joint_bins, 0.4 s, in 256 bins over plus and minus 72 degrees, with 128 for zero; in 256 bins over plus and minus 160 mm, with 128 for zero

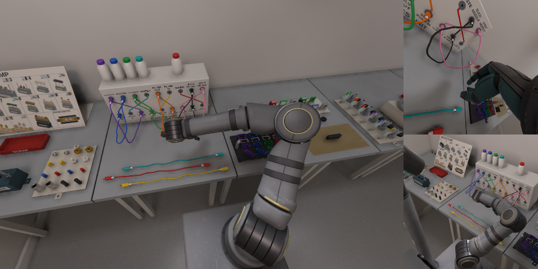R joints 42 52 88 123 82 -95 -69, 449 77 129, 5 -23 -97, 83 -54 16, 11, tips 12 23 104, 13 56 105, 5 37 62. Torso joints 568. Base. Head -10 51. Camera 15 145 674, 62 -11 -78, -17 -98 0

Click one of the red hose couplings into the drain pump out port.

113 130 117 139 127 125 108 35 128 128 128 128 128 128 128 128 128 129 128 128 128 128 128
